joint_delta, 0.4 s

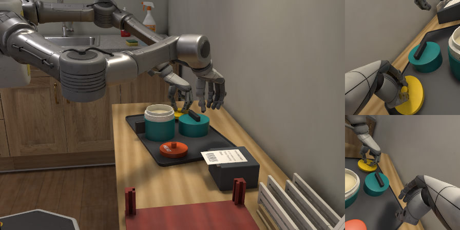R joints 32 79 -29 107 80 -57 6, 637 -448 156, 0 0 -100, 89 45 0, 30, tips 15 28 134, 25 73 135, 6 74 135, -11 74 131. L joints 93 15 -101 61 -99 35 -139, 679 -164 49, 0 0 -100, -81 59 0, 13, tips 16 -35 134, 26 -63 136, 7 -64 135, -11 -44 63. Torso joints 693. Camera 62 -1406 541, 40 85 -35, 91 -42 1

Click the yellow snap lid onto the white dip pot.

R499501500500501500499501t500500500i500499500m500499500r500500500 L580514529556544572523487t501481494i498509497m499507496r500499497
